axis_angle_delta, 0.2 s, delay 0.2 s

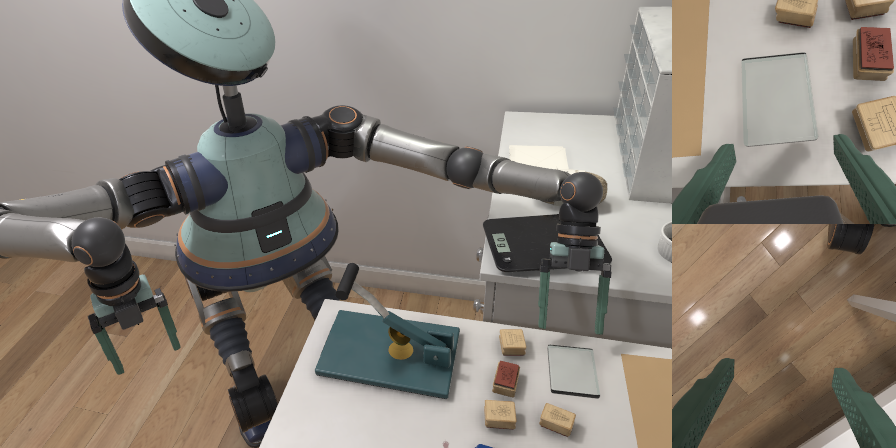R 394 -320 132, 0 0 -100, 0 100 0, 80. L 655 338 48, 41 -37 -83, -66 -75 0, 80. Camera 1118 -287 816, -74 33 -59, 47 88 -10

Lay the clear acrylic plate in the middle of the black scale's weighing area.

right position: 0.0 0.0 0.0
left position: 1.0 -0.7 -0.8; rotation: -0.04 -0.23 0.97 0.4
